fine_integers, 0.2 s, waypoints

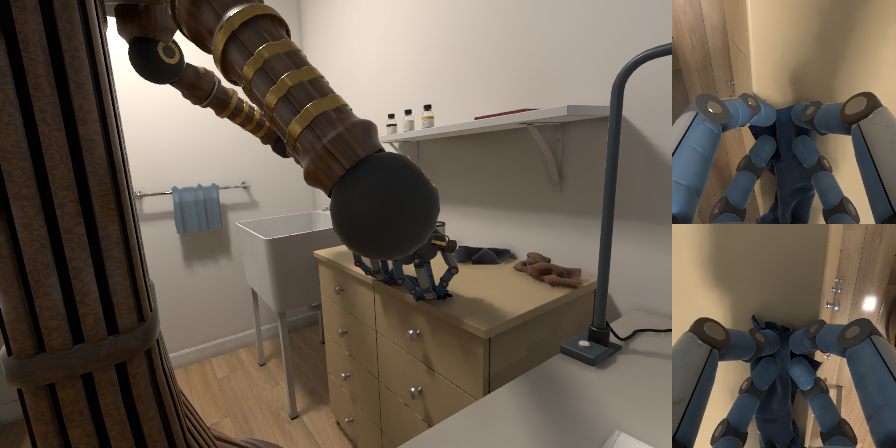R 574 -208 168, 31 -3 -95, -66 71 -24, 19, tips 0 -20 175, 20 0 174, 0 20 174, -20 0 175. L 574 -23 169, 32 3 -95, 67 70 25, 30, tips 0 24 177, 24 0 177, 0 -25 177, -26 0 177. Base. Camera 0 -781 494, 48 86 -18, 86 -50 -7
57377,-20823,16834,-10767,26449,-2154,1944,0,-1954,17546,2015,36,17437,-10,1950,17438,-1977,3,17457,57371,-2325,16942,10892,26260,2173,2950,0,2365,17747,2357,-16,17708,-40,-2545,17713,-2621,-28,17694,0,0,0

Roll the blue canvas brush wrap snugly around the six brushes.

57550,-20923,16834,-10855,26632,-2105,2666,0,-2532,17712,2498,-14,17653,-9,2536,17664,-2507,-2,17672,57471,-2151,16942,10998,26465,2144,2991,0,2682,17743,2568,-16,17660,-34,-2646,17711,-2679,-28,17693,61,-11,-1
